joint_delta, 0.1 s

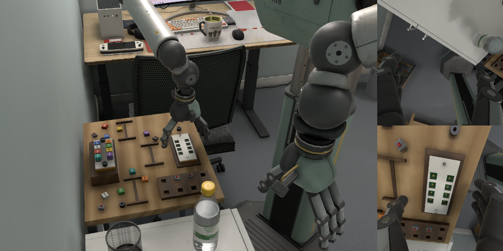R joints 69 44 -109 122 -69 -31 0, 328 -190 874, 1 -2 -100, -97 24 -1, 117, tips 0 -69 145, 23 67 147, 0 66 147, -23 67 147. L joints -51 133 38 114 -61 15 -120, 484 309 1094, 0 0 -100, 0 -100 0, 126, tips 0 76 145, 23 -74 147, 0 -74 147, -23 -74 147. Torso joints 871. Camera 935 525 1629, -53 -60 -60, -76 65 1

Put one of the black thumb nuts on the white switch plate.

R506538476523526486241482t500509500i500490500m500489500r500489500
